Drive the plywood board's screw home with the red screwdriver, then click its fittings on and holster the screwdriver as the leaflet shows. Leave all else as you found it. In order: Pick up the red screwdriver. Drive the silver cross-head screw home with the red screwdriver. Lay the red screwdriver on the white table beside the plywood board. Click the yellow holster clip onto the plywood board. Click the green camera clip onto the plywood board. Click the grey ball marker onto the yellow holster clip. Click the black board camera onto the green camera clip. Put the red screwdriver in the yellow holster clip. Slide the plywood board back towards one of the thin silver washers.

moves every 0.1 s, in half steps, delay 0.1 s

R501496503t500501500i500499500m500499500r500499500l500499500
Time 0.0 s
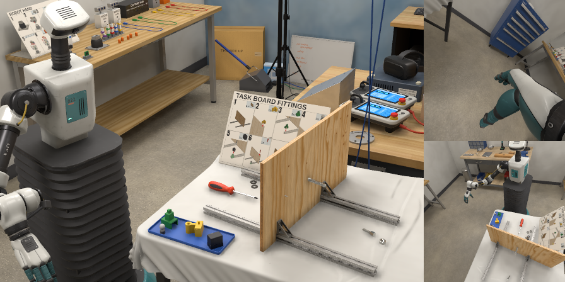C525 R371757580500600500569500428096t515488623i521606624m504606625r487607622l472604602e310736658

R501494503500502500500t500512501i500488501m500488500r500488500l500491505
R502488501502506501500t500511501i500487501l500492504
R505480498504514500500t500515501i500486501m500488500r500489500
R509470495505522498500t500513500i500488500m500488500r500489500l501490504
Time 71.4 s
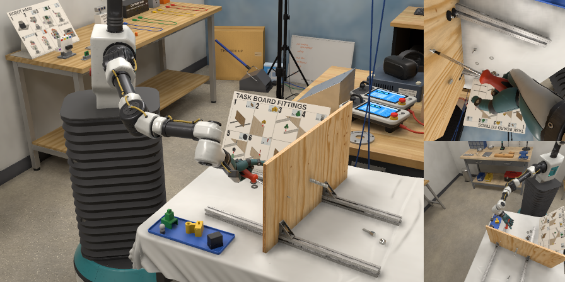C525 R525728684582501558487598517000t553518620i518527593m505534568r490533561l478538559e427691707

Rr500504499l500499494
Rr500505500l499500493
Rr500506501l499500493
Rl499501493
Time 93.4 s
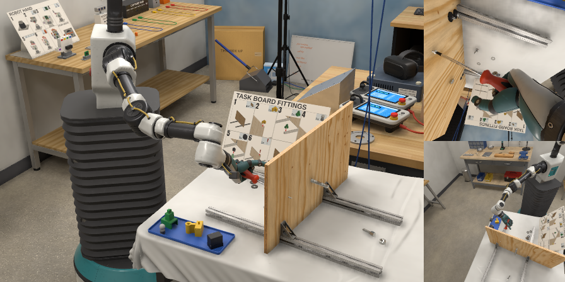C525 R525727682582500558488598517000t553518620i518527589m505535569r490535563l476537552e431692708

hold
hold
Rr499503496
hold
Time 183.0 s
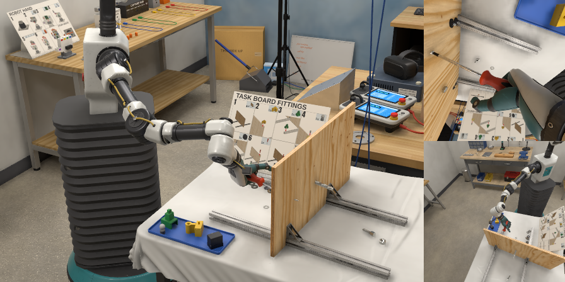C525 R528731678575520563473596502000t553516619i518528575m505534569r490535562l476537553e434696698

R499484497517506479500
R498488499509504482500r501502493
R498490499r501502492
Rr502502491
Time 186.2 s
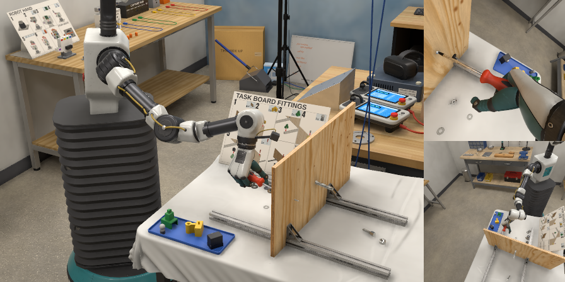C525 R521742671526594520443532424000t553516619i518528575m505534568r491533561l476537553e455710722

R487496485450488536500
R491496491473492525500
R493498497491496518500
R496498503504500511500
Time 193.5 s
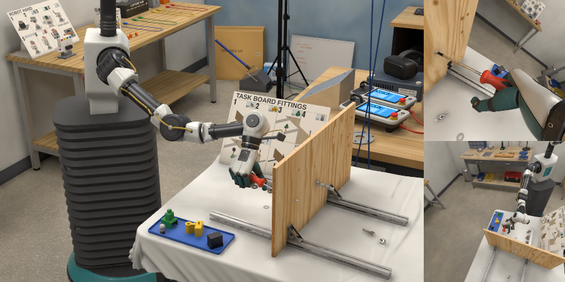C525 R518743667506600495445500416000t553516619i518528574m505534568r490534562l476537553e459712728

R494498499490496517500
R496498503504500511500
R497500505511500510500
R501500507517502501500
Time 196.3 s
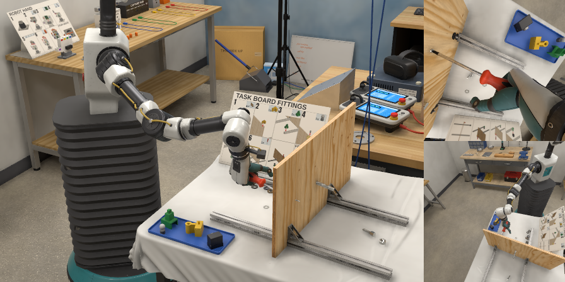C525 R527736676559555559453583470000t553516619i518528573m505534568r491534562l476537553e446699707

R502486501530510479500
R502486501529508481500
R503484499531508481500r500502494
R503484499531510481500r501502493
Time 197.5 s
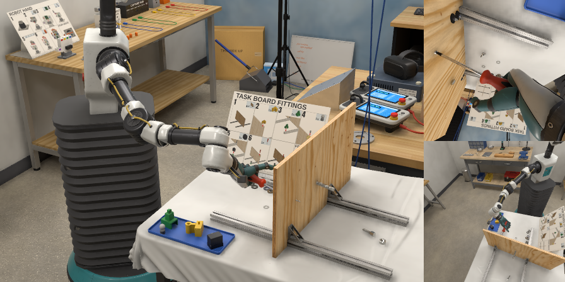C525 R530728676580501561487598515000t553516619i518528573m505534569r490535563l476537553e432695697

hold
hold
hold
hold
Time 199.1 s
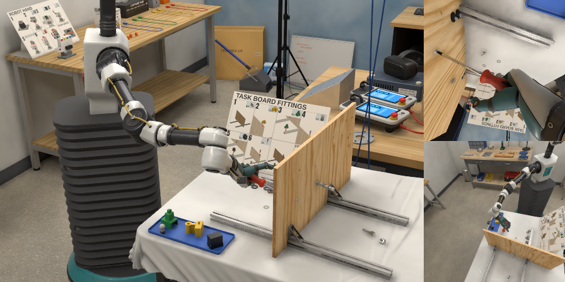C525 R530728676579499561489598516000t553516619i518528573m505534568r491534561l476537553e432695697

R494514504450486531500
R492522503438484542500
R491524500431482547500
R489522495429482548500
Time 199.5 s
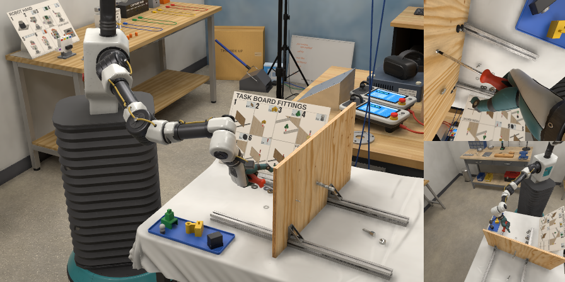C525 R528733676570535562469594483000t553516619i518529573m505534567r492533561l476537553e434697699

R488518492430484549500
R485516489430484549500
R485514489432484550500
R485512486433484548500
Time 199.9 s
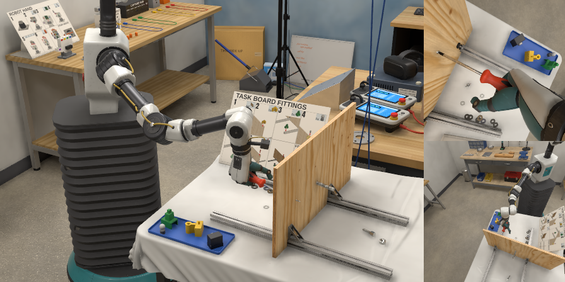C525 R525739673547577544449564443000t553516619i518529573m505533568r492533561l476537553e447703709

R483508485433482548500
R481506480429482551500
R481502480429482551500
R484498483439484544500
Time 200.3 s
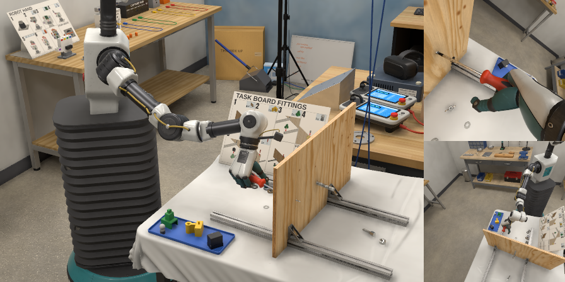C525 R520743668515599507444515419000t553516619i518529573m505534568r491533561l476537553e457709723

R488496488455488534500
R492496494476494522500
R494498499496498514500
R496498503506500510500
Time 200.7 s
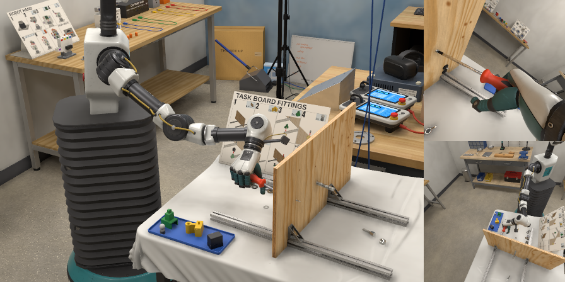C525 R517743665496598483450483415000t553516619i518529573m505533567r492533561l476537553e460712731

R497500505513500506500
R502500510516504499500
R504500511523506489500
R507498512527508484500
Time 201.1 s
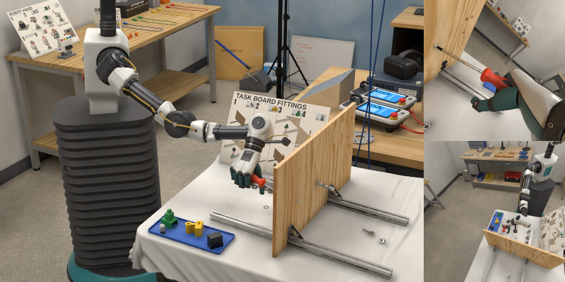C525 R517743666495599490448489415000t553516619i518528573m506533567r492533561l476537553e462710731

R506498510530508483500
R508494511530510483500
R507494512530510483500r498504499
R508494511530510483500r497505500
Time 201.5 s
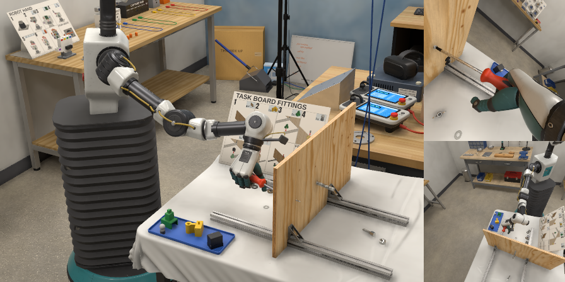C525 R519744668507600507443510418000t553516619i518528573m505534567r492533561l476537553e462707728

R508494511530508483500r497505501
R508492511530508483500r498504499
R508492511530508483500r499503496
R508490511531508481500r501502493
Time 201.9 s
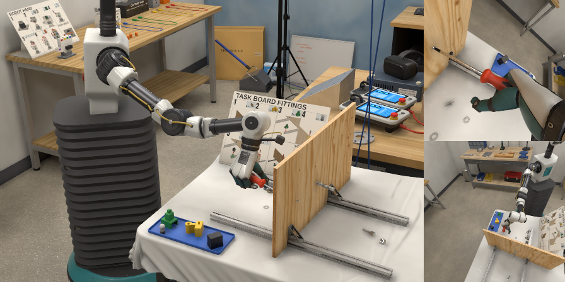C525 R521743670519596523441529425000t553516619i518528573m505534569r489536564l476537553e461705724

R508490511531508481500
R506490510531508481500
R507488508531508481500r502503494
R507488508531508481500r503502493
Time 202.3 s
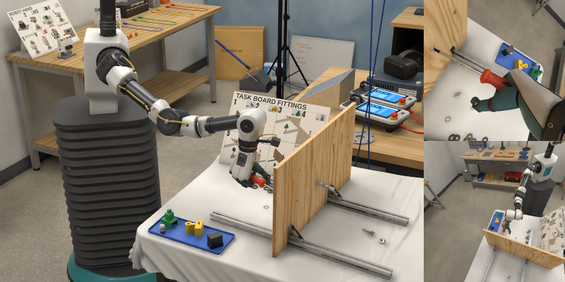C525 R523742673532587537441549435000t553516619i518528573m505534568r490535563l476537553e458703719

R507488508531508481500r503502492
R506488507531508481500r503502492
R506486505531508481500r502502492
R505484503532510480500r501502492
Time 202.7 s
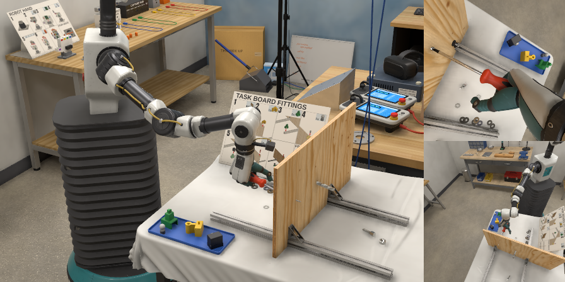C525 R525740674544575549445566449000t553516619i518528573m505534568r492534562l476537553e454701714

R505484504532510480500
R505486504531510481500
R505486504531510481500
R504484502529510481500
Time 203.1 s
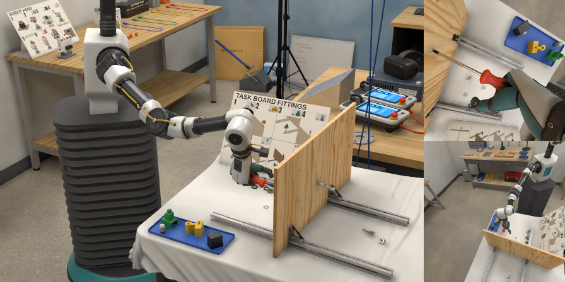C525 R527737675556560558451580465000t553516619i518528573m505534568r491534561l476537553e450699710

R502484501529510481500r499504498
R502484501531510481500r498504499
R502486501531510481500r498505500
R502484501530508479500r499504498
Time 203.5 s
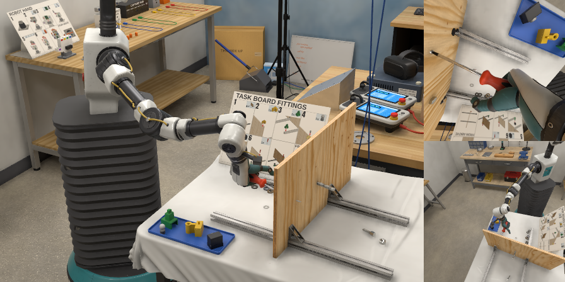C525 R528735676565544562459589480000t553516619i518528573m505534569r490535563l476537553e445697705

R502484501529508481500r501503495
R500484500529510481500r502502492
R503484499529510481500
R499484497529510481500
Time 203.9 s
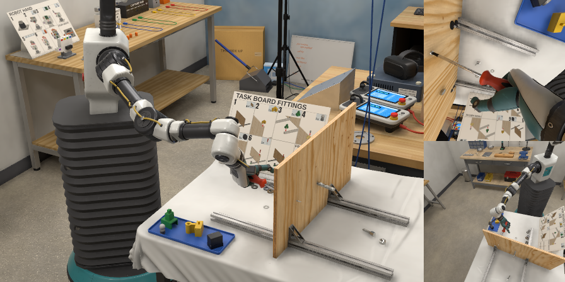C525 R529731676574522563471596500000t553516619i518528573m505534569r490535563l476537553e441696702

R501484498530508479500r501503495
R499484497519506478500r501502494
R500484500512504479500
R497488501505502485500r502502493
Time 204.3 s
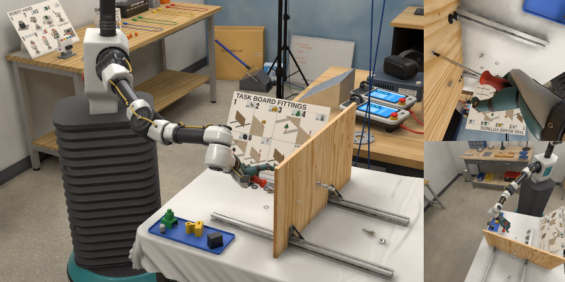C525 R530728675579504562484598515000t553516619i518528573m505534569r490535562l476537553e438695700

Rr502502492
hold
hold
hold
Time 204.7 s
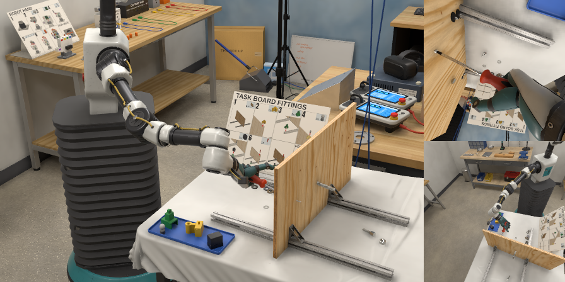C525 R530728675579499561489598516000t553516619i518528573m505534568r491534561l476537552e434695698

hold
hold
hold
hold
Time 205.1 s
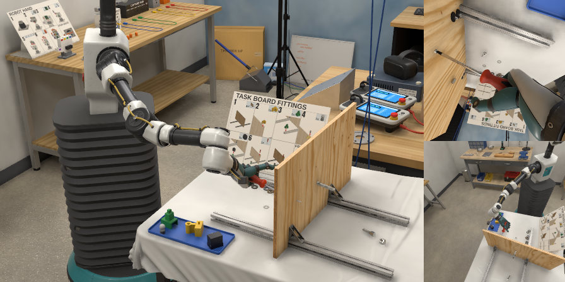C525 R530728675579499561489598516000t553516619i518528573m505534568r491534561l476537553e434695698

hold
hold
hold
hold
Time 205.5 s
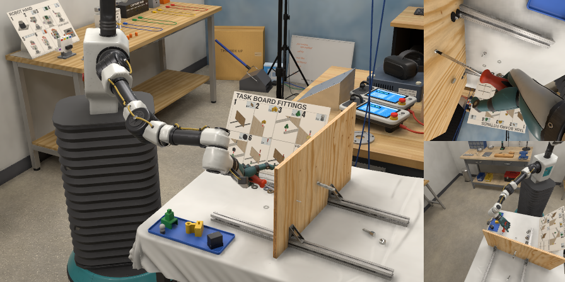C525 R530728675579499561489598516000t553516619i518528573m505534568r491533561l476537553e434695698

hold
hold
hold
hold
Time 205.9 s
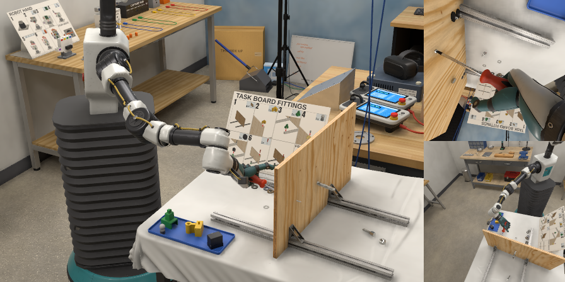C525 R530728675579499561489598516000t553516619i518528573m505534568r491533561l476537553e434695698

R497498501486496507500
R497504501468492516500
R495514502447486532500
R492522503436482542500
R491524500429482548500
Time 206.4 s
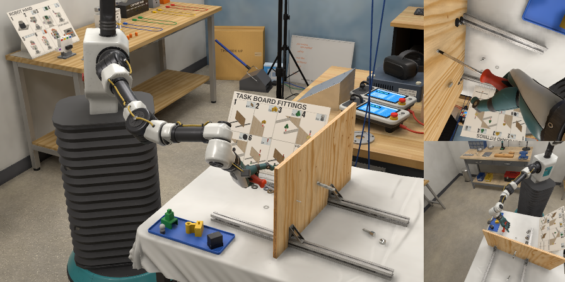C525 R529730675575517563479598499000t553516619i518529573m505534567r492533560l476537553e435696699

R489522495428482550500
R486520491429484551500
R485518489429482551500
R484516488429482551500
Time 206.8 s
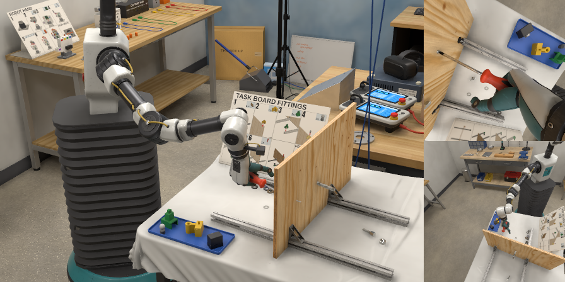C525 R527737673556564552454577455000t553516619i518529573m505533567r492533560l476537552e445701707

R483512485430482549500
R482508482429482551500
R481504480427482552500
R483500481430482549500
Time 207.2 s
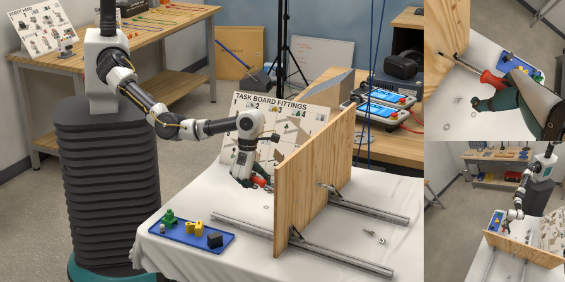C525 R523742670530592526444539427000t553516619i518529573m505533568r492533560l476537553e456707721

R485498484443486541500
R488496488461490530500
R491496496482494520500
R495498502498498513500
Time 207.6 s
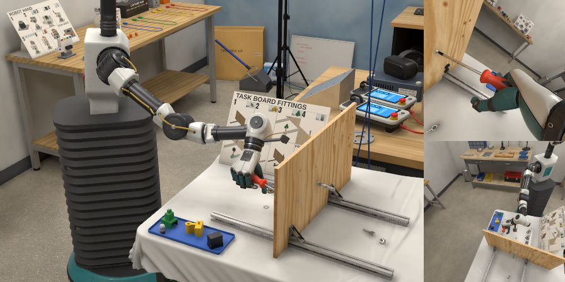C525 R518743664499599485449487415000t553516619i518529573m505533567r492533560l476537553e461711730

R497500505508500511500
R498500508514502504500
R502500510520506496500
R505500509526508488500
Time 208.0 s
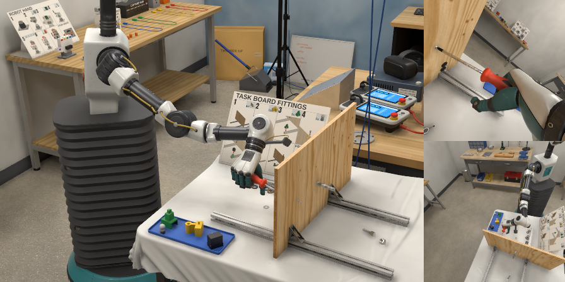C525 R517743664493599486450485415000t553516619i518528573m506533567r492533560l476537553e463709732

R506498512529508485500
R508496511530508483500r497505501
R508496511530510483500r497506503
R508494511530510483500r496506503
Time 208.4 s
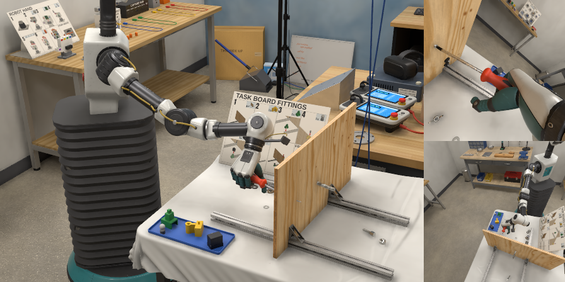C525 R519744667502600502445503417000t553516619i518528573m506533567r491533561l476537553e463706729

R507494512530508483500r498506501
R507492512530508483500r500504498
R507492512531508481500r502502494
R508490511531508481500
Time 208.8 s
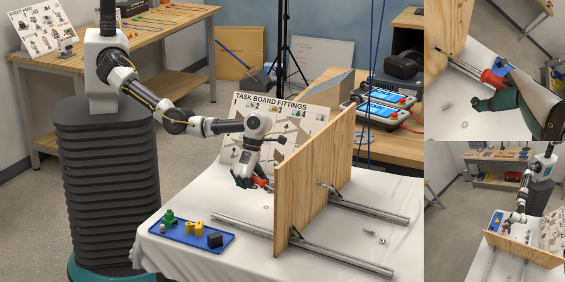C525 R521743669515597518441524422000t553516619i518528573m505534568r488537565l476537553e462704725

R508490511531508481500
R509490509531508481500
R507490508531508481500
R507488508531508481500
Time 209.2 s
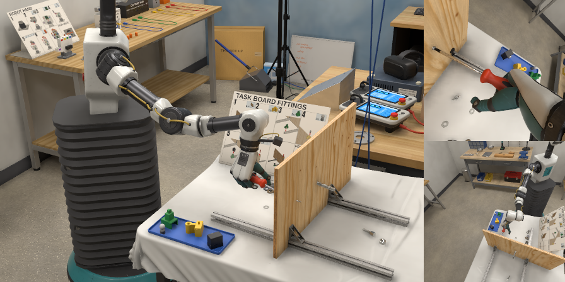C525 R523742671528590533441543432000t553516619i518528573m505534568r490536564l476537553e459702721

R507488508531508481500
R507486508531510481500
R506486507531510481500
R504486506531508481500
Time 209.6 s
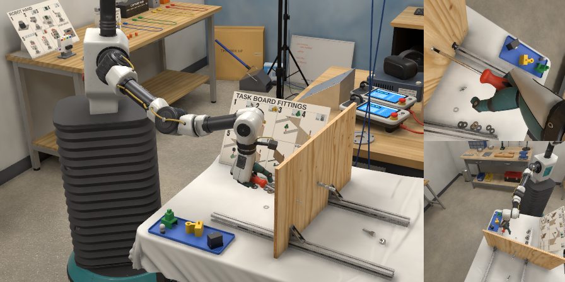C525 R525740673541579545444561444000t553516619i518528573m505534568r490536564l476537553e456700716

R505486504531508481500
R505486504531508481500
R505486504531510481500
R503486504531510481500
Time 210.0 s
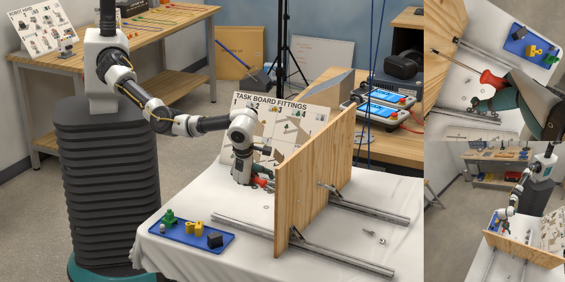C525 R527738674552565555449576459000t553516619i518528573m505534568r490536564l476537553e453698712

R503484504529510481500
R503484504530508479500
R503484504530508479500
R502484501532510480500
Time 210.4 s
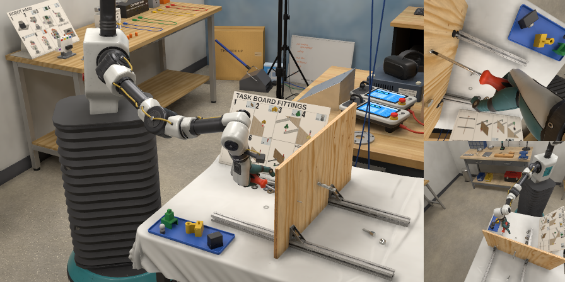C525 R528736675562550561456586474000t553516619i518528573m505534569r489536564l476537553e448697707

R502484501531510481500
R500484500529510481500
R500484500529510481500
R500484500529510481500
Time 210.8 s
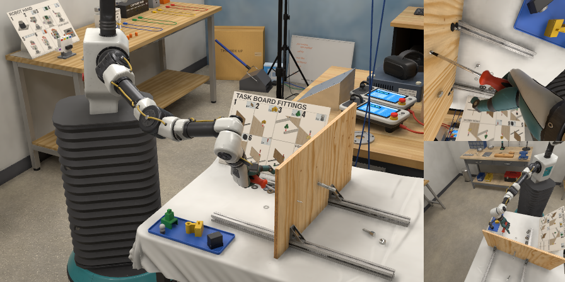C525 R530732675572528564468595495000t553516619i518528573m505534569r489536564l476537553e444695704

R500484500531510481500
R499484497526508479500
R498484499517506477500
R497486501509504480500
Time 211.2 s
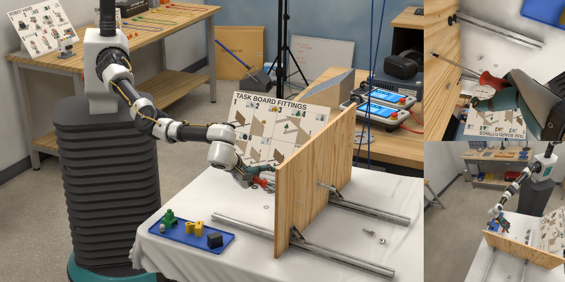C525 R531729675578508562480597512000t553516619i518528573m505534569r489536564l476537553e441694702

hold
hold
hold
R498492504501500498500
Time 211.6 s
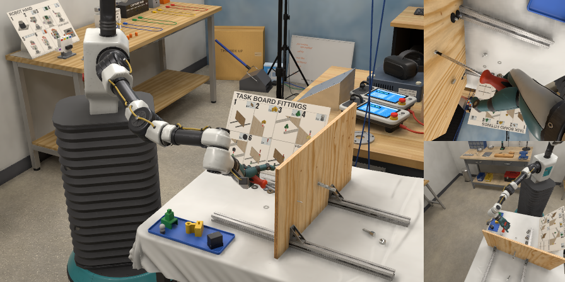C525 R531728674579500561488598516000t553516619i518528573m505534569r490536564l476537553e437695699

hold
hold
hold
hold
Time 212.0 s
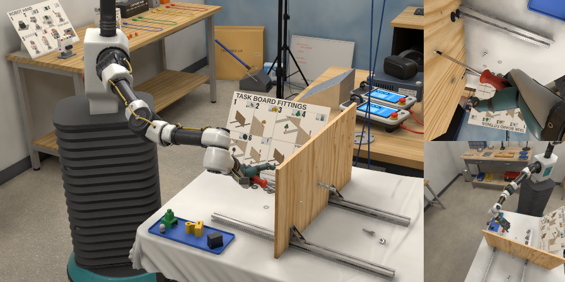C525 R531728674579499561488598516000t553516619i518528573m505534569r490536564l476537553e436695699

hold
hold
hold
hold
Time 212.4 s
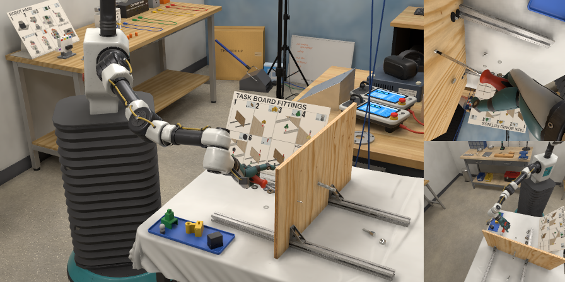C525 R531728674579499561488598517000t553516619i518528573m505534569r490536563l476537553e437695699

hold
hold
hold
hold
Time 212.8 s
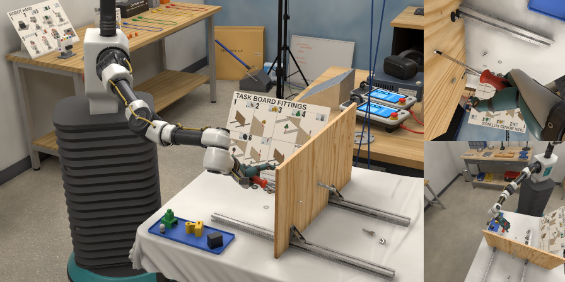C525 R531727674579499561489598517000t553516619i518528573m505534568r490536563l476537553e437695699

R496496503497500501500
R497500501484496506500
R496504500468490516500
R495514502448486531500
R492522503436482542500
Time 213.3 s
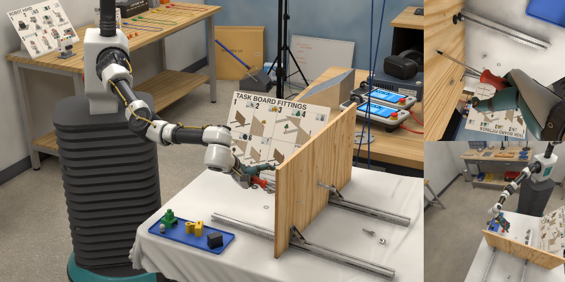C525 R530729674577508563484598508000t553516619i518529573m505534568r490536563l476537553e437695700

R489524499428482550500
R489522495425482551500
R486518491426482549500
R485516489429482548500
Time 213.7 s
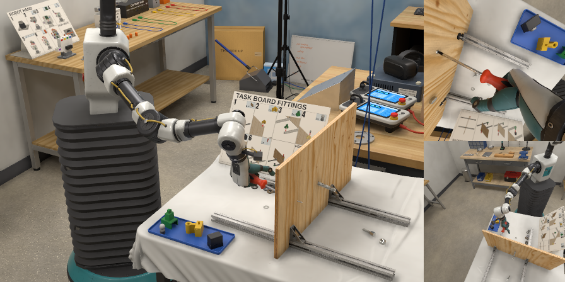C525 R528735674564549560461587470000t553516619i518529573m505534568r490535563l476537553e444699706

R483514485429482551500
R483512485428482550500
R482508482427482552500
R481504480424482553500
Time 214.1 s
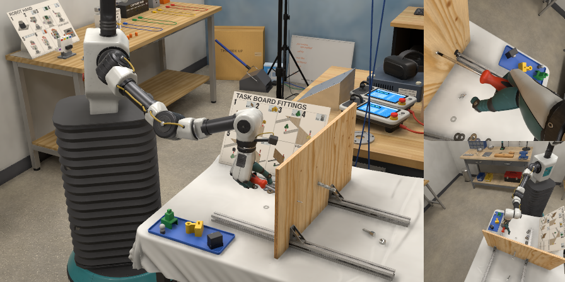C525 R524741670537587534445549432000t553516619i518529574m505534568r490536563l476537553e456705718

R482498478427482552500
R484496482439484544500
R488494488455488534500
R492496494476492522500
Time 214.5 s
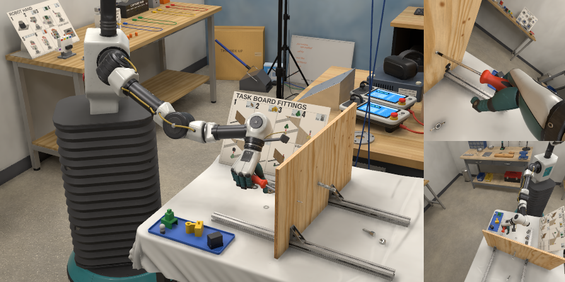C525 R519743663500599487448489415000t553516619i518529574m505534568r490535563l476537553e461710730

R495498502495496515500
R496498505506500510500
R497500507513502506500
R500500509519504498500
